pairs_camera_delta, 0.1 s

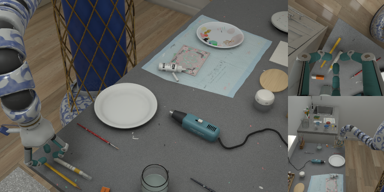R -272 175 875, 11 73 67, 57 -60 56, 22, tips 0 -19 133, 16 10 133, -17 10 132. Camera 782, 1 -72 -70

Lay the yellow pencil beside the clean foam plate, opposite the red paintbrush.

position x=+0 y=+21 z=+13 rotation rx=+0.1 ry=+0.3 rz=+0.2 grip=+1 thumb thumb_x=+0 thumb_y=+0 thumb_z=+0 index index_x=+0 index_y=+0 index_z=+0 middle middle_x=+0 middle_y=+0 middle_z=+0
